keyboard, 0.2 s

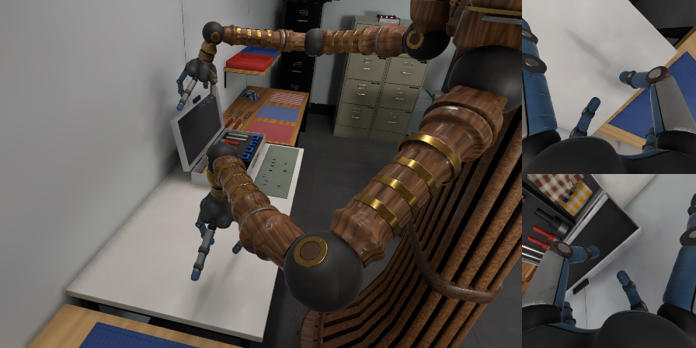R -260 455 1293, -33 94 7, -92 -34 19, 55, tips 0 -38 179, 146 0 158, 0 37 179, -146 0 158. L -72 665 673, 0 100 -1, 92 -1 -39, 59, tips 0 40 179, 144 0 160, 0 -39 179, -146 0 158. Base. Camera 1640, 3 53 85, 100 -6 0

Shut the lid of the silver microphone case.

R> x1 L> x1 B -4 -53 -0.1
